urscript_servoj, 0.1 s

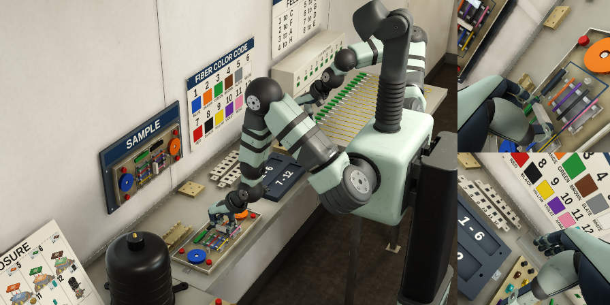R joints 160 63 30 135 58 10 -29, 429 -291 178, 0 1 -100, 100 0 0, 81, tips 13 -10 103, 18 89 104, 3 90 105, -11 90 102. L joints 135 -2 5 132 7 36 8, 446 180 47, 3 0 -100, -100 -1 -3, 18, tips 12 -19 104, 13 -62 106, 5 -38 53, -8 -36 47. Torso joints 793. Base. Camera -363 1410 1194, 46 -72 -52, -85 -52 -2
servoj([2.7947, 1.1078, 0.5228, 2.3533, 1.0178, 0.1670, -0.5042]) # right
rq_move(0) # right
set_thumb([0.013, -0.010, 0.103]) # right
set_index([0.018, 0.089, 0.104]) # right
set_middle([0.003, 0.090, 0.105]) # right
set_ring([-0.011, 0.090, 0.102]) # right
servoj([2.3536, -0.0420, 0.0918, 2.3092, 0.1176, 0.6312, 0.1325]) # left
rq_move(197) # left
set_thumb([0.012, -0.019, 0.104]) # left
set_index([0.013, -0.062, 0.106]) # left
set_middle([0.005, -0.038, 0.053]) # left
set_ring([-0.008, -0.036, 0.047]) # left
set_torso([0.793])
set_base([0.000, 0.000, 0.0000])

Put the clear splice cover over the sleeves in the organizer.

servoj([2.3513, -0.0374, 0.0886, 2.3081, 0.1117, 0.6324, 0.1201]) # left
rq_move(244) # left
set_thumb([0.014, -0.037, 0.099]) # left
set_index([0.015, -0.043, 0.101]) # left
set_base([0.000, 0.000, 0.0001])
